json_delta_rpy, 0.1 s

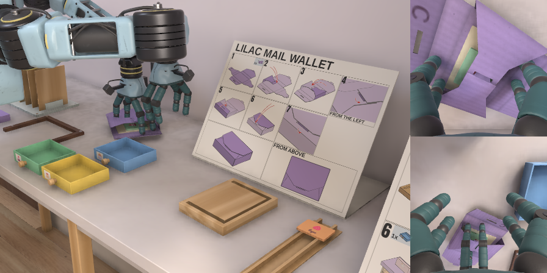R 417 -261 86, 0 0 -100, -100 2 0, 72, tips 19 -45 131, 19 44 131, -19 44 131, -19 -44 131. L 431 -107 17, 0 0 -100, 3 100 0, 101, tips 19 60 132, 19 -57 133, -19 -58 133, -19 57 133. Base. Camera -409 -1157 521, 68 63 -38, 68 -73 0

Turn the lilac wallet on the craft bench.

{"right": {"grip": 0.64}, "left": {"position": {"x": 0.0, "y": -0.4, "z": 11.4}, "grip": 0.96}}
